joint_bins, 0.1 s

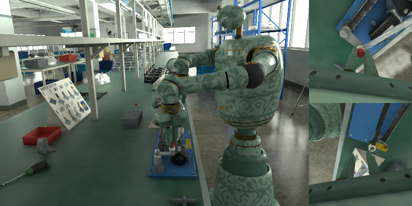R joints 88 0 -81 92 130 -136 33, 412 42 183, 3 -13 -99, 95 31 -1, 27. L joints 91 53 -90 68 119 -101 -28, 559 428 130, -1 1 -100, -96 -26 1, 17. Torso joints 318. Base. Camera 760 1255 500, -16 -96 -25, -98 18 -4

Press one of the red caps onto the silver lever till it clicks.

128 128 128 127 128 128 128 63 127 127 128 126 127 129 126 0 128 128 128 128
